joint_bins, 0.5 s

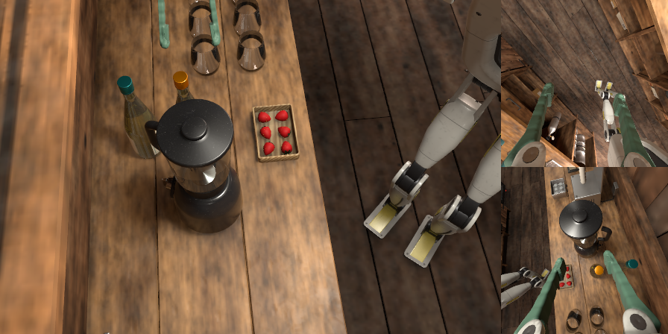R joints 4 117 24 83 -63 44 69, 559 -565 440, 42 39 -82, 68 -74 0, 80. L joints 2 144 25 102 -73 48 131, 471 441 433, 0 0 -100, 0 -100 0, 124. Torso joints 527. Camera 983 -73 1204, -34 -27 -90, -63 78 0

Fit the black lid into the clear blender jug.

done
